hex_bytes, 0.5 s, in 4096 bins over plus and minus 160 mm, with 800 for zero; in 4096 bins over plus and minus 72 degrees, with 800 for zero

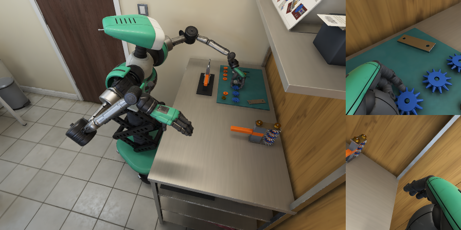R 13 558 470, 30 95 -9, 91 -31 -27, 96, tips 15 -12 123, 21 106 124, 4 106 125, -13 107 122, -28 104 102. L 456 791 1060, -21 90 -39, -87 1 49, 29, tips 15 -14 124, 15 -71 125, 6 -44 71, -10 -40 63, -21 -39 57. Base. Camera 815, -1 71 70, 100 1 0

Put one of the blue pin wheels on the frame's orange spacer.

80080080080080080000080080080080080080080080080080080080080080080082D82A786800800800DC38008008008008008008017FF7C98018017DD7F87F37D3800800800
